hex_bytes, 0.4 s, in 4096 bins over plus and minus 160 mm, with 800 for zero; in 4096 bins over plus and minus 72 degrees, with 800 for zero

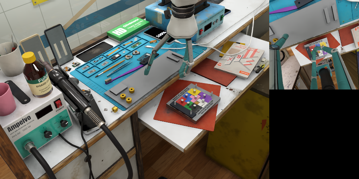R 106 511 659, 1 100 1, 100 0 -9, 68, tips 0 -108 195, 6 2 199, -6 3 200. Base. Camera 1339, -5 65 76, 100 8 0

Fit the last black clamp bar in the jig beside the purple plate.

CDF69B8188197EF5059C3800800800800800800800800800800800800
